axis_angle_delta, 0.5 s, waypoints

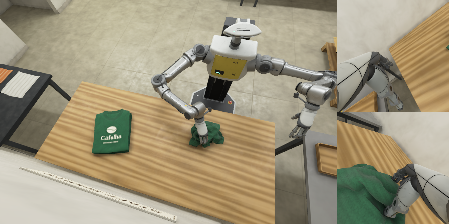R 636 -61 80, 0 0 -100, 86 52 0, 86, tips 10 0 133, 25 102 136, 6 102 135, -11 102 131. L 506 427 257, 0 0 -100, -100 0 0, 104, tips 9 10 133, 25 -112 135, 7 -113 135, -11 -113 131. Base. Camera 1064 -110 1220, -42 -19 -89, -30 95 -6

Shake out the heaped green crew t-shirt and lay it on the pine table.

right position: 0.0 0.0 -0.5; rotation: 0.55 -0.59 -0.59 0.1; gripper: 8.4; thumb: 0.0 0.3 0.1; index: 0.0 -0.1 0.0; middle: 0.0 -0.1 0.0; ring: 0.0 -0.3 0.0
left position: 0.0 0.0 0.0; rotation: 0.53 -0.85 0.00 0.1
base: 0.0 0.0 0.0
